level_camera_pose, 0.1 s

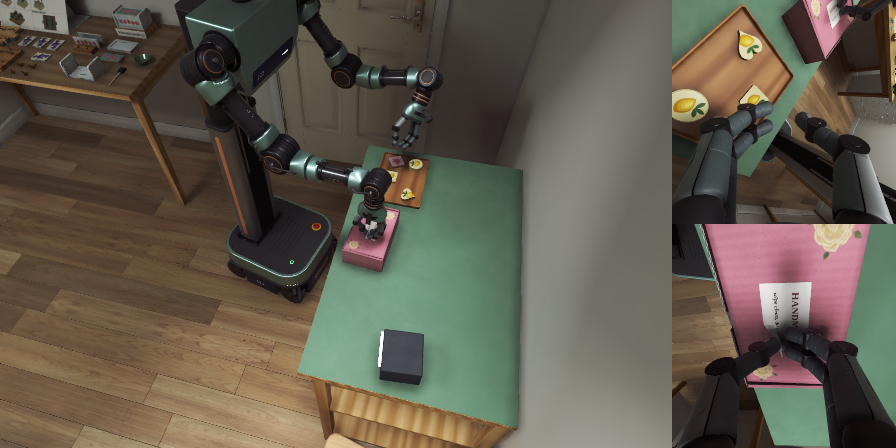R 74 1177 864, -6 100 2, 94 7 -33, 3, tips 0 -12 143, 12 8 145, -12 8 145. L 194 1102 1199, -42 76 -49, -73 -61 -31, 24, tips 0 21 145, 12 -20 147, -12 -20 147. Base. Camera 1261, -2 79 61, 100 3 0
R518794466494600502594507467003t500500500i500500500m500500500 L549775550458576451427439469024t500500500i500500500m500500500 B500500500

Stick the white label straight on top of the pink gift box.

R518796467493600502594507467017t500486500i500502500m500502500 Lm500499500
